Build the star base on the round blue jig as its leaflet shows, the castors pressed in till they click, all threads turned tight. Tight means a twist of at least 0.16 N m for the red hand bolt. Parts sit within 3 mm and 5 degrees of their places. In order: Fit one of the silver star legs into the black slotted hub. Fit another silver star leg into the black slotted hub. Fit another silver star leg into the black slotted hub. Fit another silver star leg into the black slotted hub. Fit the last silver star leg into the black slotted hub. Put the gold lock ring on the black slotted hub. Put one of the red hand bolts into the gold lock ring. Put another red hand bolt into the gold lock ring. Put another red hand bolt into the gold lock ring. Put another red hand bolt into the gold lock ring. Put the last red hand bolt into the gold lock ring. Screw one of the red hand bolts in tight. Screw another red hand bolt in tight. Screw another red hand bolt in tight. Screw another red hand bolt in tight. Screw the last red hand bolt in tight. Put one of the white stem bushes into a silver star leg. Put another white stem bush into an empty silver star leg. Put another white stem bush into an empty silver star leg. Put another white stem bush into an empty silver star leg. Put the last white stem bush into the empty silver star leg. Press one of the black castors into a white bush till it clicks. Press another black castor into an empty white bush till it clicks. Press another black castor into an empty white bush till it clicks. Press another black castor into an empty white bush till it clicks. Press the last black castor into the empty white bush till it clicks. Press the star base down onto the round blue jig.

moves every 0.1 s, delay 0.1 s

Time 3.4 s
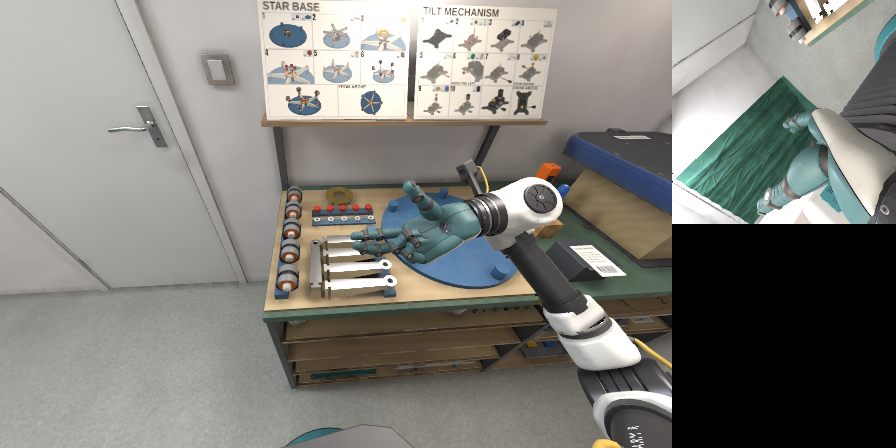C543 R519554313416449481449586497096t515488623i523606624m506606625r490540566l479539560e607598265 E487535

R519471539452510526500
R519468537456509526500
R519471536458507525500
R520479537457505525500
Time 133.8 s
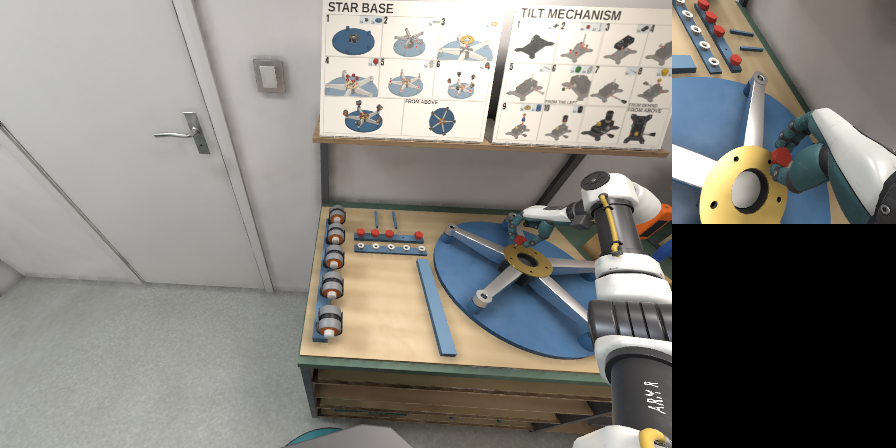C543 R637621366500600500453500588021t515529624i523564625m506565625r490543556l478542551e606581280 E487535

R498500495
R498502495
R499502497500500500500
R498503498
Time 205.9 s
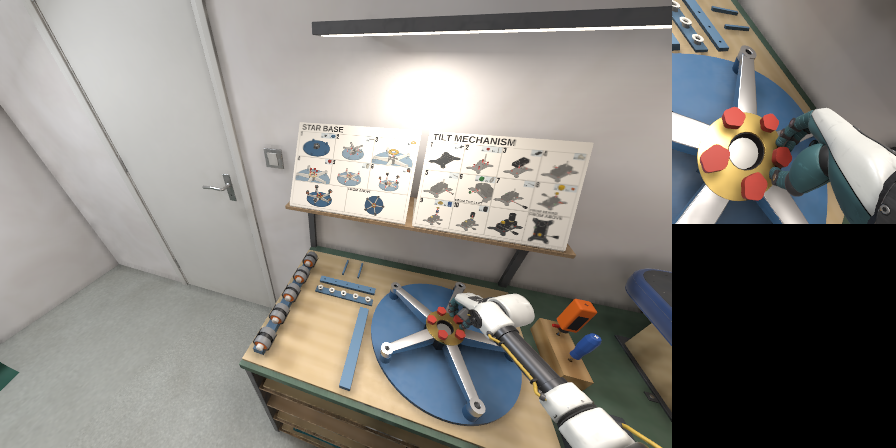C536 R600677360500600500482500598029t515525624i523569626m506569626r490541565l478540559e599616257 E487535

R501499500500463500500
R500498500500463500500
R500497500500462500500t500504500i500495500m500495500l501500500
R499497500500463500500
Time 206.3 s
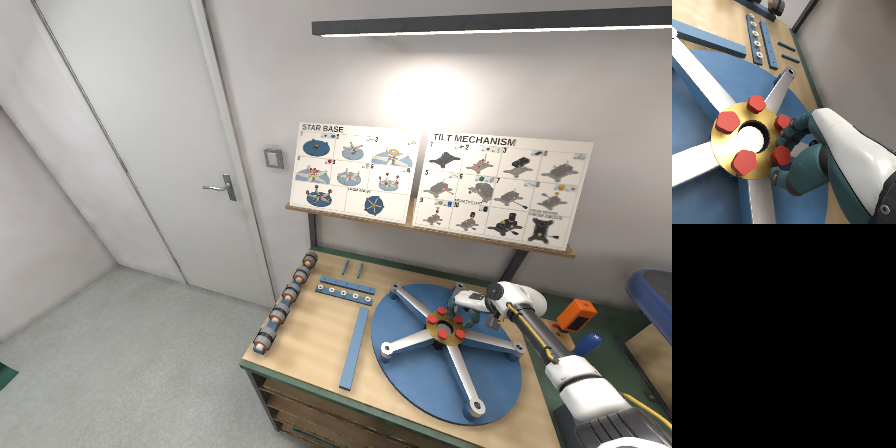C536 R601677360500600499436501577029t515525624i523569626m506569626r490541566l478539559e600611266 E487535

R499498500500464500500t500502500i500498500m500499500
R498498499500468500500t501511497i499493498m500495497r500500499l500500499
R497498499500481500500t502519494i499490497m500491496r500500497l500500497
R498498499500498500500t502521493i499489496m500491496
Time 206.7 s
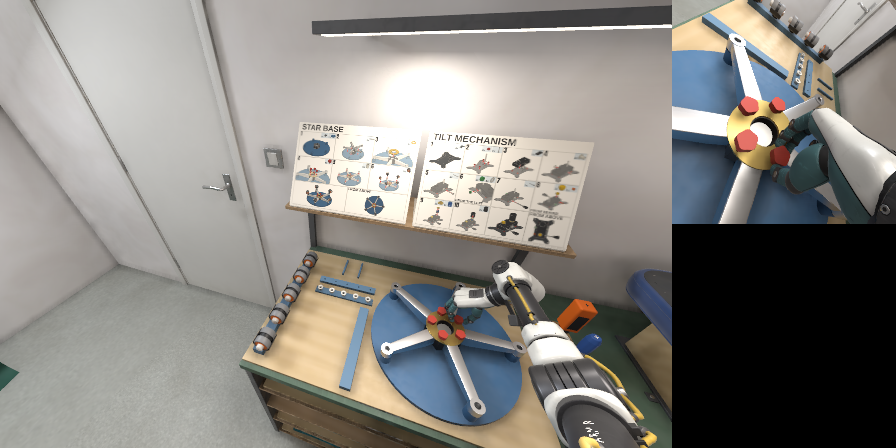C536 R601677360500600500408500540021t515529624i523565625m506564625r490541565l479539559e592608282 E487535

R499497498500517500500t502525491i498488496m500491496r500500497l501500497
R499497498500530499500t502524491i498489496r500500497
R498497498500536499500t503524491i498487496m500490496l501501498
R498497499500538500500t504522492i498488496r500500497l500500498
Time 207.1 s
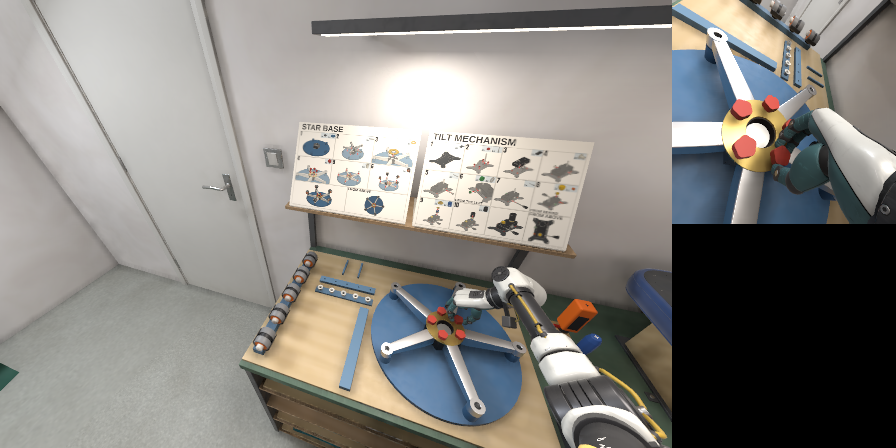C536 R601677360500600499422501562019t514530623i524564625m506563624r490541561l479539555e595609276 E487535

R498498499501538500500t504520493i498489497m500491497l500500498
R498498499501538500500t504517495i498491498m500493498r499500497l500500498
R498497499501537500500t503515496i498492498m500494498l500501498
R498497500501537500500t503513497i499493498m500494498r500501498
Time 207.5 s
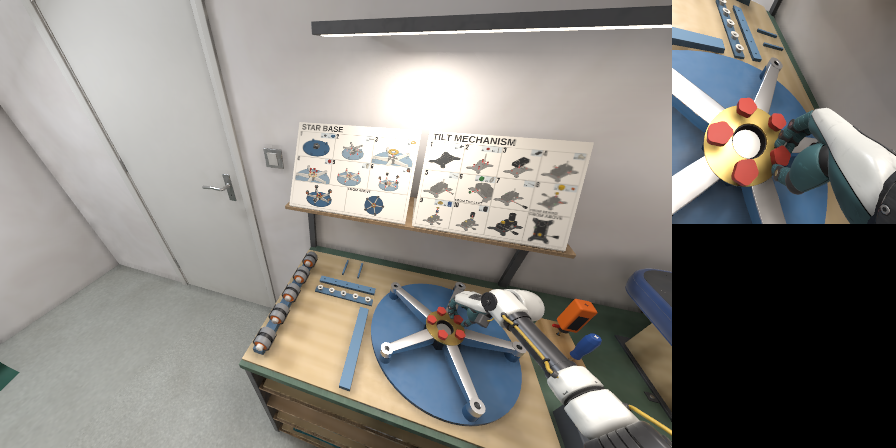C536 R601677360500600499464501593019t514530624i524565625m506564625r490540558l479540553e601612261 E487535

R498498500500538500500t503510497i499494498m500495498l500501499
R498498500500539499500t503509498i499495499m500496499r500501499l500501499
R498498500500542499500t504507498i499496499m500498499r499501499
R498498500500546499500m500497499r499501499
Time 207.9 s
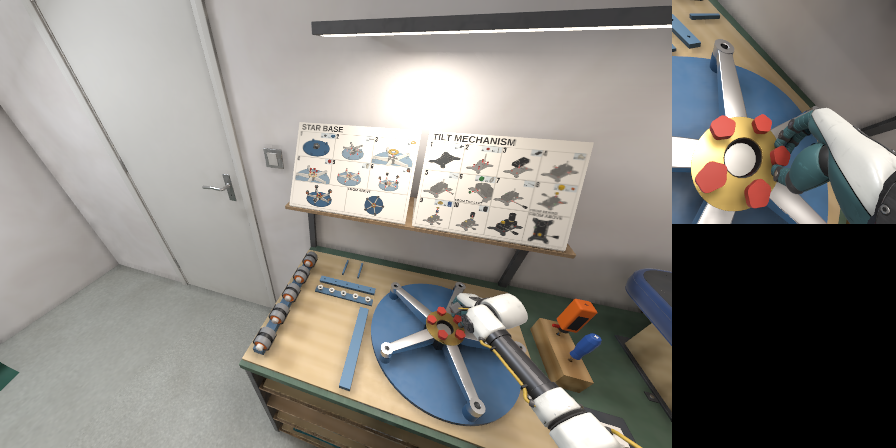C536 R600677360499600499516501599020t514529624i524565625m506564625r490541557l478541551e596618256 E487535

R498498500500550499500r500502499
R498498500500553499500t503510498i499494499m500496499
R499498501500554499500t503513497i498493498m500494499r500501500
R499498501500554499500t503514496i498492497m500494498
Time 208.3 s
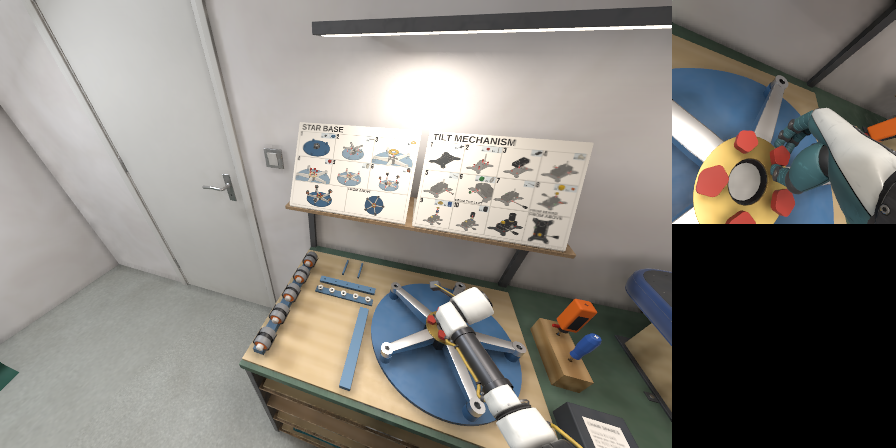C536 R601677360499600500576501565020t515529624i524565626m506564625r490543556l478541551e581628261 E487535

R499498500499554499500t503513496i499493497m500495498
R499498500499554499500t502510498i499495499m500497499
R499498500499553499500
R499497500499550499500t502512497i499494499m500496499
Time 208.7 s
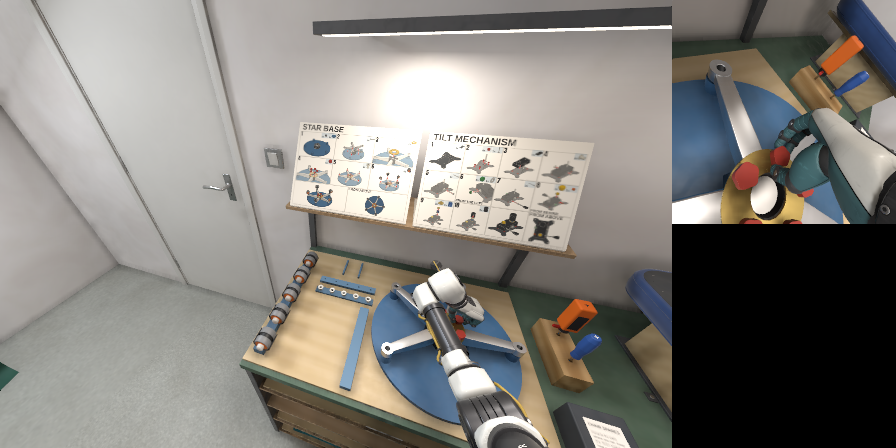C536 R601677360499600500600501496020t515529624i524564625m506564625r490543556l478541551e566628278 E487535

R499497500499547500500t503510497i499495498
R499497499499534500500t502505499i499498499m500498499
R499497499t500499500i500501500m500500499
R499497499500504499500t500497500i500502500m500502500
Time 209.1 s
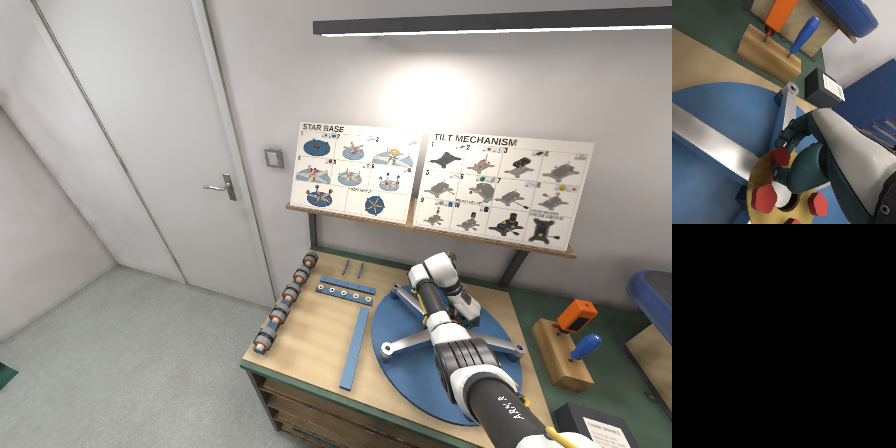C536 R601677359499600500582500443021t514529624i524565625m506564625r490543556l478541551e559616296 E487535

Rt500496500i500503500m500503500
Ri500503500m500503500
hold
Rr500500503l501498502
R499498499t501500500m500501500r500498506l501498505
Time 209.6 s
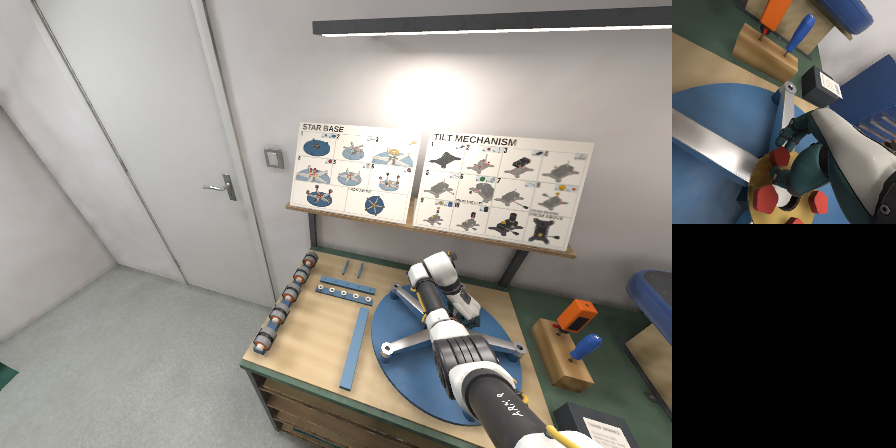C536 R601677360500600500582500443028t514525624i524569625m506568625r490543556l478541551e558615297 E487535

Rr500499504l500499504
R499498499500490500500r500498505l500499503
R499498498500474500500l500500502
R499499497500462500500r500498503
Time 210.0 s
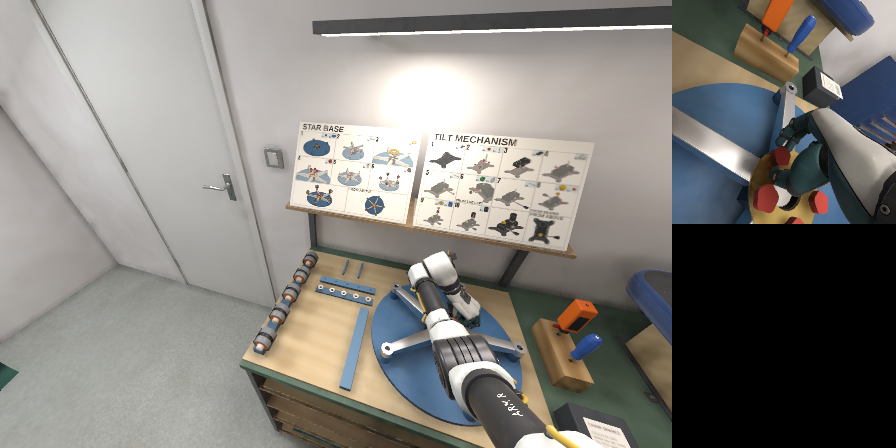C536 R601676360500600500584500446029t515525624i524569625m506569625r490542562l478539555e558616296 E487535

R500498497501454500500r500500502l501500502
R500498498501451500500r500500502
R500498498500448500500l500500502
R499498499500448500500
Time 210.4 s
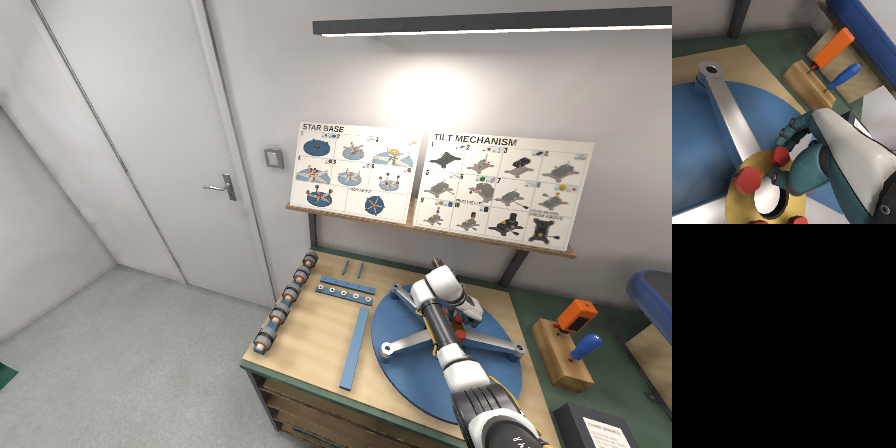C536 R601677360500600500600500504029t515525624i524569625m506569625r490540565l479539558e565628278 E487535

R500498499500448500500
R500499499501448501500
R499499500501448501500
R499498499501449501500
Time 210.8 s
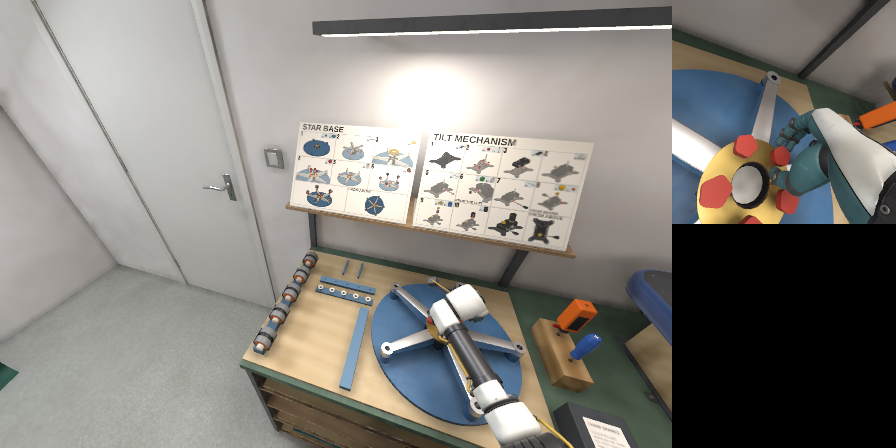C536 R601677360500600499571500570029t515525624i524569625m506569625r490540566l478539559e580628261 E487535

R500498499500452500500
R501498500500455500500
R500498501500459501500
R500498500500462501500
